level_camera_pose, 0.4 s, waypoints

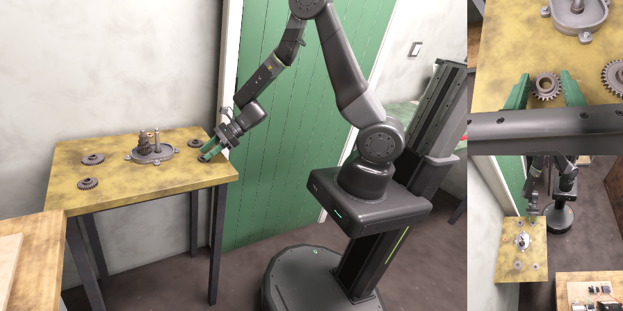R -59 479 792, -74 61 -29, -36 0 93, 42. Base. Camera 508, 5 52 85, 100 -9 0
R485620448426561471464500593042 B500500500

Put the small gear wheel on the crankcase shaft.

R485621448426561471464500593002
